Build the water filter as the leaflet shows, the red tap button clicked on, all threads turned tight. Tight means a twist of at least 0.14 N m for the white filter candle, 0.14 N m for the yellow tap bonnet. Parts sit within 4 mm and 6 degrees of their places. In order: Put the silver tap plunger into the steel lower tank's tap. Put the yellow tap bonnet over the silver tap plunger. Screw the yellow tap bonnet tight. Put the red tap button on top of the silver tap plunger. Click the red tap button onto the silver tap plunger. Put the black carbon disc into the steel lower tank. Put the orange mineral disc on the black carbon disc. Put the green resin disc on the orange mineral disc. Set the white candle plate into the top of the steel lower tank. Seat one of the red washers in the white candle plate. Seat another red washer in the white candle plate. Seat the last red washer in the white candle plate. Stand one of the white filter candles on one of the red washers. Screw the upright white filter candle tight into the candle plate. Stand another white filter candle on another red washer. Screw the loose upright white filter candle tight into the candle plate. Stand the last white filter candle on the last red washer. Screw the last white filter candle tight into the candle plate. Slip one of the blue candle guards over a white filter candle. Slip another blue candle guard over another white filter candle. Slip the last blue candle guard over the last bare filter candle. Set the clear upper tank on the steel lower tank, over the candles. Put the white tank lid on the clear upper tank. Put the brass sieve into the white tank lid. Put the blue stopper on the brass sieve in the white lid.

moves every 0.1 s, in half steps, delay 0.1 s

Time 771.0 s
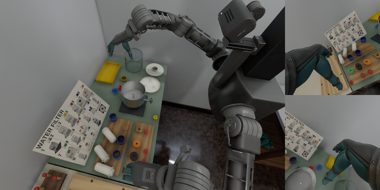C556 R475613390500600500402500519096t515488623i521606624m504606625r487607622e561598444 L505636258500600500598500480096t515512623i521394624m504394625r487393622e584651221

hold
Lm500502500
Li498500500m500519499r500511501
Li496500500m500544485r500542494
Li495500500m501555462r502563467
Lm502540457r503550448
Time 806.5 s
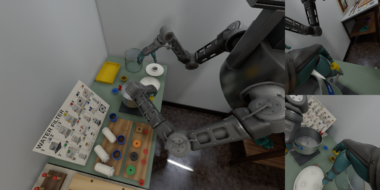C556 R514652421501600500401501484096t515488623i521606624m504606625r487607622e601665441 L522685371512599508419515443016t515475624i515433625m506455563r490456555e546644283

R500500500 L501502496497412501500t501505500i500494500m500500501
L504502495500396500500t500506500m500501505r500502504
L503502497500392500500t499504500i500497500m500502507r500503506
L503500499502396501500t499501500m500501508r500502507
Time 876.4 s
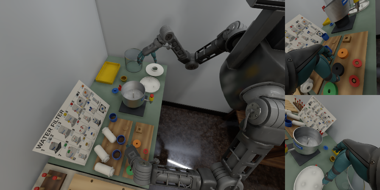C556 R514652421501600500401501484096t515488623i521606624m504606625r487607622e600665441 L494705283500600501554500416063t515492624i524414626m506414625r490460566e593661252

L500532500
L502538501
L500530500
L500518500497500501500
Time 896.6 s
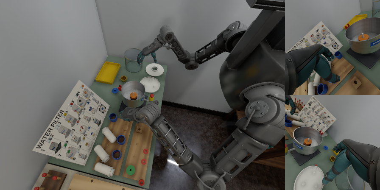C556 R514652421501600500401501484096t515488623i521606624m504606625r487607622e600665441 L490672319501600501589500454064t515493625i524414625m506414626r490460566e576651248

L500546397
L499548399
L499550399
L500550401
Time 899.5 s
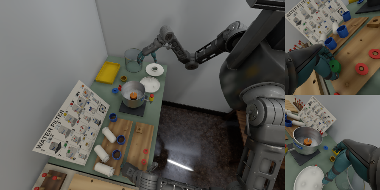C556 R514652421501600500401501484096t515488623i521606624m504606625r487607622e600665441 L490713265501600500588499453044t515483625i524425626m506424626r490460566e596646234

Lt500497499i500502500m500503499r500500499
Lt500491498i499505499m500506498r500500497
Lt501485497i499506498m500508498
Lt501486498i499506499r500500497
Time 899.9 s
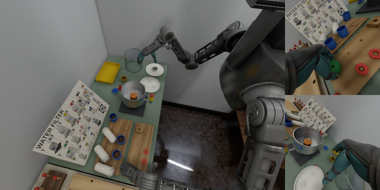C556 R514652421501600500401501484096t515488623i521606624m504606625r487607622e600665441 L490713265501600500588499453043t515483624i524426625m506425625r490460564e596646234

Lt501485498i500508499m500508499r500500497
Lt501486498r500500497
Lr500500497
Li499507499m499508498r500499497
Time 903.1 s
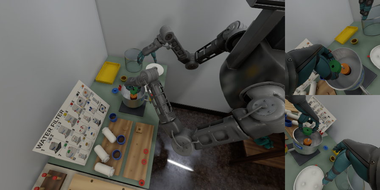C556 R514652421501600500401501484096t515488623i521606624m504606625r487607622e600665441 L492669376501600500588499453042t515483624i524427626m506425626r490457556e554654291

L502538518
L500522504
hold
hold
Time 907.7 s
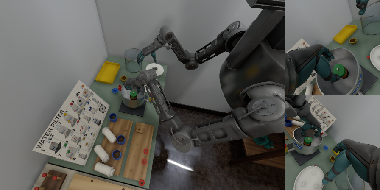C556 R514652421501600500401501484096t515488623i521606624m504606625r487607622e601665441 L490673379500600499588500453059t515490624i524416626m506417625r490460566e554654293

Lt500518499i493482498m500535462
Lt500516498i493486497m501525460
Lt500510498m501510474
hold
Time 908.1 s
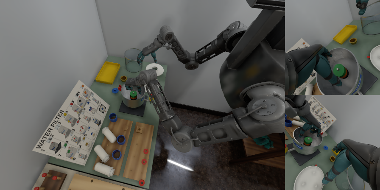C556 R514652421501600500401501484096t515488623i521606624m504606625r487607622e601665441 L490673379500600499588500453069t515510624i516396624m506455584r490460566e554654293

Lm500501494
hold
R500486504499500504500 L503484503t500489502i500511502m500500497
R503464510499500508500 L509458506501504503500t500484502
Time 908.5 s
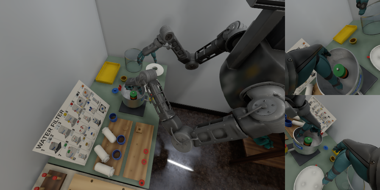C556 R514652421501600500401501484096t515488623i521606624m504606625r487607622e600665441 L490673378500600499588499453071t515512623i515395624m506457575r490460566e554654293

R507440526498500516500 L522438520501508503500t500486501i500515501
R512426546498500523500 L544438536503510503500t500491500i500510500e483486517
R515426560497500525500 L569454555503510503500t500501500i500502500e480482514
R516438564496500522500 L582482564503510503500t500492500i500508500m500500498r500500498e490490515
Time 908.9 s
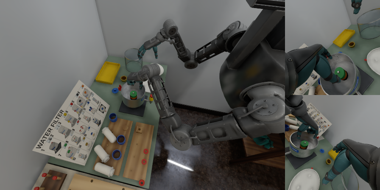C556 R515641426490600498402490484096t515488623i521606624m504606625r487607622e600664444 L495663382498600500586502449047t515496625i515411626m506457575r490460566e552652295

R513458555497500518500 L586508566503512503500t500499500i500502500m500500499r500501500
R509482542499500513500 L588530567503512503500t500492500i501508500m500500498r500500499
R508496524499500508500 L584546565503514503500t500501499i500498499m500500501r500500501
R503500510 L577560560503514503500t500497500i500505500m500500501r500499500
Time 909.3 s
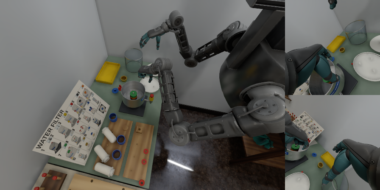C556 R517632438477597496404476484096t515488623i521606624m504606625r487607622e603664447 L514664398495600503581506442039t515491625i515417626m506457573r490460565e554654300

R499500502 L569570555505514504500t500502500i500496500r500500501
L563582548505512504500t500502500i500497500
L555590541505512504500
L547598533505512504500e532522495
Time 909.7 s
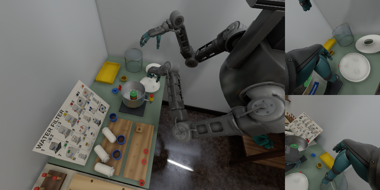C556 R517632439476597496404475484096t515488623i521606624m504606625r487607622e603664447 L528679409493600506575510435042t515492625i515414625m506457574r490460566e562660303

L533598526505512504500
L521594517503510503500
L512578509502508501500
L507558503502504501500
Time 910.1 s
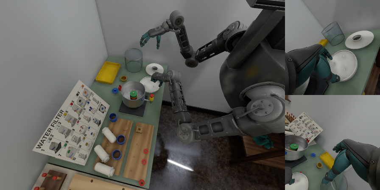C556 R517632439476597496404475484096t515488623i521606624m504606625r487607622e603664447 L534696414491599509570513430043t515493625i515414625m506457574r490460566e566663302

L502536501502502501500
hold
hold
hold
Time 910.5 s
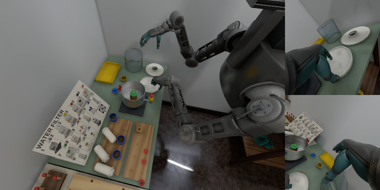C556 R517632439476597496404475484096t515488623i521606624m504606625r487607622e603664447 L535705414491599510568514428043t515493625i515414625m506457574r490460566e569664301

L500508500
L502520501501498498500
L502536501
L502544501
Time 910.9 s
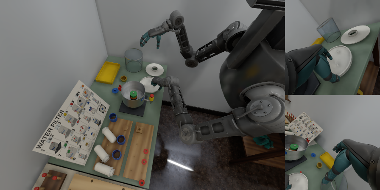C556 R517632439476597496404475484096t515488623i521606624m504606625r487607622e603664447 L535708414492599511569513429043t515493625i515414625m506457574r490460566e570665301

L500538500
L500522500e500500500
Le496498499
L498502499
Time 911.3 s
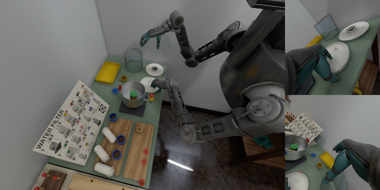C556 R517632439476597496404475484096t515488623i521606624m504606625r487607622e603664447 L536714414492599511569513429043t515493625i515414625m506457574r490460566e571665301

hold
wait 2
L498500499t500495500i500506500
Lt500489500i500512500
Li500512500
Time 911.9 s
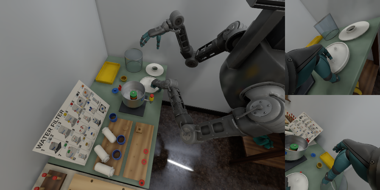C556 R517632439476597496404475484096t515488623i521606624m504606625r487607622e603664447 L535714414492599511569513429038t515490625i515417625m506457574r490460566e570665301

Lt500490500i500505500
Lt500501500i500502500
Lt501494499i501509499m500500498r500500498
Lt501488498i502516497m500500497r500500497
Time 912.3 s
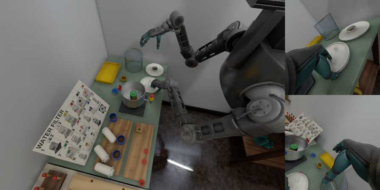C556 R517632439476597496404475484096t515488623i521606624m504606625r487607622e603664447 L535714414492599511569513429029t515484625i515424625m506457574r490460566e570665301

Lt501486498i502516497m500500497r500500497
Lt501482496i502518496m500500497r500500497
Lt500485497i501514497m500500497r500500497
Lt499506502i498490503m500500502r500500503
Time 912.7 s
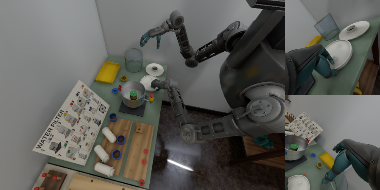C556 R517632439476597496404475484096t515488623i521606624m504606625r487607622e603664447 L535714414492599511569513429004t516468622i517443622m506457569r490460562e570665301

Lt499512503m500501504
Lt499511502r500500504
Lt500503500m500500502
Lm500499501
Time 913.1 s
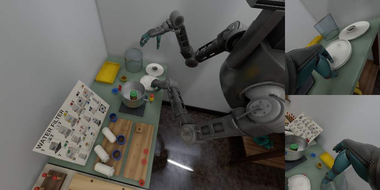C556 R517632439476597496404475484096t515488623i521606624m504606625r487607622e603664447 L535714414492599511569513429020t515478624i515429626m506457573r490460566e570665301

Lt500511500i500488500m500499501
Lt500514500i500485500
hold
Lt500506500
hold
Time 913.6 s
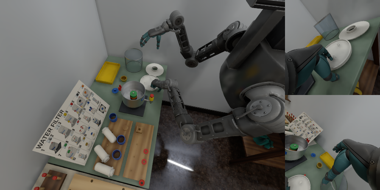C556 R517632439476597496404475484096t515488623i521606624m504606625r487607622e603664447 L535714414492599511569513429041t515491624i515415626m506457574r490460566e570665301

hold
hold
L508500507
L514500514
L513500511
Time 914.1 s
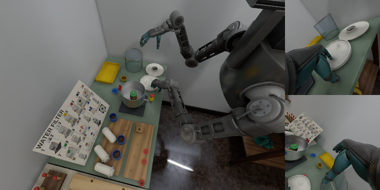C556 R517632439476597496404475484096t515488623i521606624m504606625r487607622e603664447 L536714415492599511569513429043t515493624i515414626m506457574r490460566e571665302

hold
hold
hold
hold
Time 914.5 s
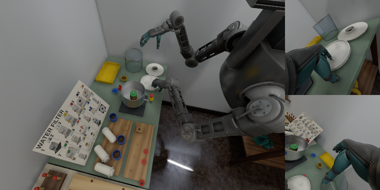C556 R517632439476597496404475484096t515488623i521606624m504606625r487607622e603664447 L537714416492599511569513429043t515493624i515414626m506457574r490460566e571666303

L505500504
L508500507
L508500507
hold
L500500500
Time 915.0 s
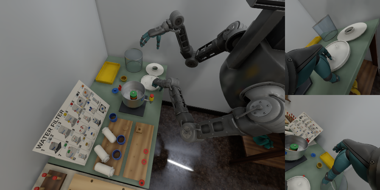C556 R517632439476597496404475484096t515488623i521606624m504606625r487607622e603664447 L538714417492599511569513429043t515493624i515414626m506457574r490460566e572666304

hold
hold
L501500503
L503500503t500493500i500505500
Lt500487500i500511500
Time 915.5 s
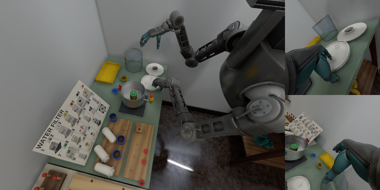C556 R517632439476597496404475484096t515488623i521606624m504606625r487607622e603664447 L538714417492599511569513429042t515493625i515414626m506457574r490460566e572666304

L504500501t500488500i500498500
Lt500499500i500500499
Lt501498499i501506499m500500499r500500499
Lt501492498i501516498m500500497r500500497
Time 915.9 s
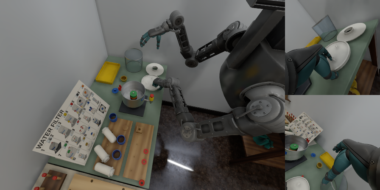C556 R517632439476597496404475484096t515488623i521606624m504606625r487607622e603664447 L539714418492599511569513429030t515483624i515419625m506457574r490460566e572666304

Lt501484497i502519497
Lt501485497i502516497m500500497r500500497
Lt500487498i501512498m500500497r500500497
Lt500493499i500506500m500500497r500500497
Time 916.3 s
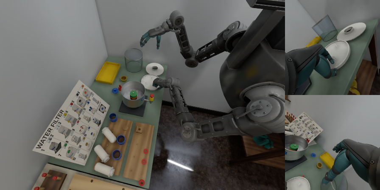C556 R517632439476597496404475484096t515488623i521606624m504606625r487607622e603664447 L539714418492599511569513429004t516467622i517440622m506456570r490460562e572666304

Lt499512503i498489503m500501503r500500504
Lt499517503
Lt499512502
Lt500503501m500499502
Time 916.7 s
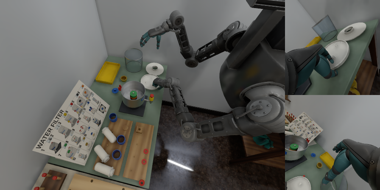C556 R517632439476597496404475484096t515488623i521606624m504606625r487607622e603664447 L539714418492599511569513429019t515478624i516431625m506458572r490460565e572666304

Lt500499500
Lt500504500i499494501
Lt500514500i500485501
Li500486500m500500501
hold
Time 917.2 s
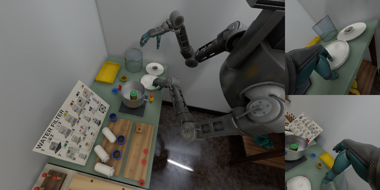C556 R517632439476597496404475484096t515488623i521606624m504606625r487607622e603664447 L539714418492599511569513429034t515487625i515419626m506457574r490460566e572666304

Li500496499
hold
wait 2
L500480500i500501501
L499460502
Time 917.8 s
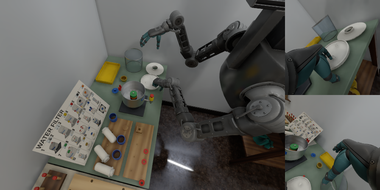C556 R517632439476597496404475484096t515488623i521606624m504606625r487607622e603664447 L539714418492599511569513429043t515493625i515413625m506457575r490460566e572666304

L497450514500496500500i500501500
L497456525500492500500
L499474530500492500500
L498496523497494501500
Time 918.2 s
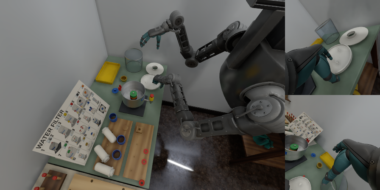C556 R517632439476597496404475484096t515488623i521606624m504606625r487607622e603664447 L538704421491599511572514431043t515493625i515414625m506457575r490460566e571665309

L498506510497496501500
hold
hold
L500500500
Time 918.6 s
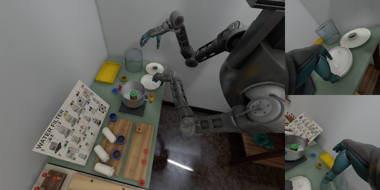C556 R517632439476597496404475484096t515488623i521606624m504606625r487607622e603664447 L538705423491599509573513433043t515493625i515414625m506457575r490460566e572665311

L500502500
L499508502502500501500
L500518500
L500534500
L500542500e504502500
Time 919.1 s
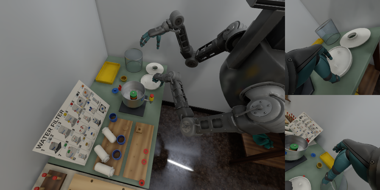C556 R517632439476597496404475484096t515488623i521606624m504606625r487607622e603664447 L538707423490599510573514433043t515493625i515414625m506457575r490460566e573665311

L502534501e502500501
L500518500
L500508500
hold
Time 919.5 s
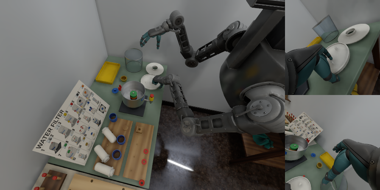C556 R517632439476597496404475484096t515488623i521606624m504606625r487607622e603664447 L538713423490599510573514433043t515493625i515414625m506457575r490460566e573665311

hold
hold
Lt500490500i500512500
hold
Lt500491500i500512500
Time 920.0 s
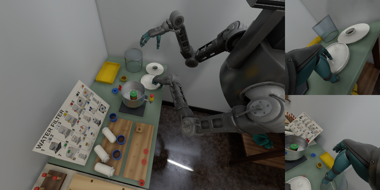C556 R517632439476597496404475484096t515488623i521606624m504606625r487607622e603664447 L538714423490599510573514433039t515491625i515417625m506457575r490460566e573665311

Lt500492500i500498500
Lt501497499i501505499m500500499
Lt501491498i502513498m500500497r500500497
Lt501488497i502520496
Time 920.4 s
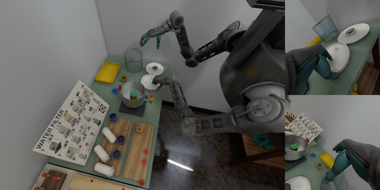C556 R517632439476597496404475484096t515488623i521606624m504606625r487607622e603664447 L538714423490599510573514433029t515484625i515423625m506457574r490460566e573665311

Lt501486498i502517497m500500497r500500497
Lt501482497i502518496m500500497r500500497
Lt501481497m500500497
Li501517497m500500497r500500497
Lm500500497r500499497
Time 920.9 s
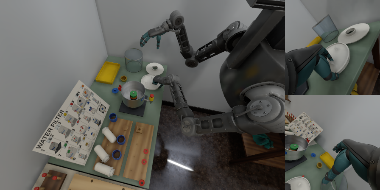C556 R517632439476597496404475484096t515488623i521606624m504606625r487607622e603664447 L538714423490599510573514433028t515485624i516426625m506457569r490460561e573665311

hold
L500492500i502517496m500500497r500499498
L500478500
L498456499500502500500m500499497r500499498
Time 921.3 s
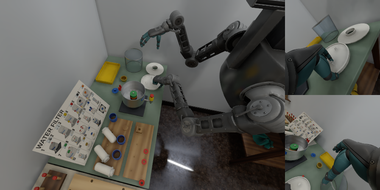C556 R517632439476597496404475484096t515488623i521606624m504606625r487607622e603664447 L538713423490599510573514433028t515485624i515426625m506457565r490459557e573665311

L497436497500506500500
L492414493502508501500
L486398486502512501500e462482483
L481392477500514500500e453476477
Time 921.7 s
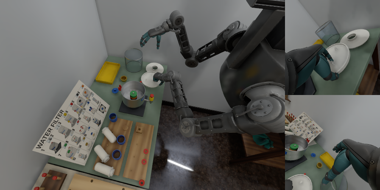C556 R517632439476597496404475484096t515488623i521606624m504606625r487607622e603664447 L538698422491599511570514430029t515485624i515426625m506456563r490458556e568663309

L476392469500514500500e450474474
L470396460500516500500
L464402454500516500500
L457410445500516500500
